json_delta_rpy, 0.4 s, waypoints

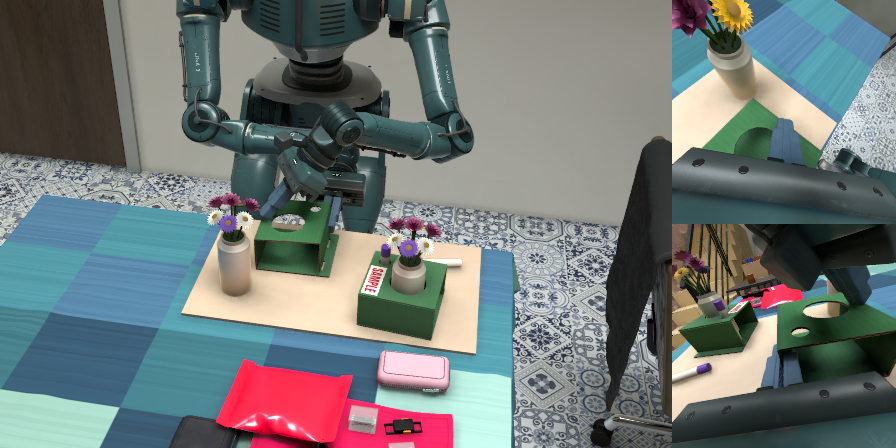R 493 117 44, 98 0 -20, 0 -100 -1, 2. L 529 13 85, 30 -58 -76, -89 -45 -1, 0. Camera 1734 291 962, -80 -10 -59, -15 99 3

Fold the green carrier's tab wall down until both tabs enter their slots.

{"right": {"position": {"x": 0.1, "y": 0.2, "z": -6.4}, "rotation": {"roll": 0.1, "pitch": 0.0, "yaw": 0.0}, "grip": 0.00}, "left": {"position": {"x": 0.3, "y": -0.3, "z": -3.9}, "rotation": {"roll": 0.2, "pitch": 0.3, "yaw": 0.0}}}
